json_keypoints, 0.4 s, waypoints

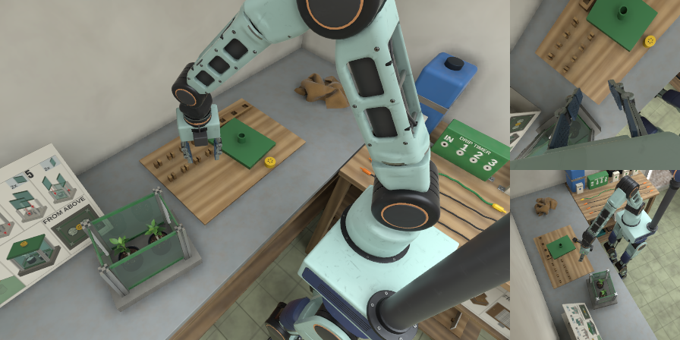R 499 88 214, 15 -13 -98, -58 -82 2, 62. Base. Camera 35 426 869, 39 -48 -78, -73 -69 6
{"arm": {"points": [480.8, 103.8, 331.4, 522.9, 121.8, 213.2, 475.4, 55.0, 214.5]}, "base": [0.0, 0.0, 0.000]}

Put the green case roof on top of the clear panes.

{"arm": {"points": [529.8, -20.0, 280.4, 578.2, -20.0, 163.2, 512.1, -68.4, 164.6]}, "base": [-0.1, 0.1, 0.000]}
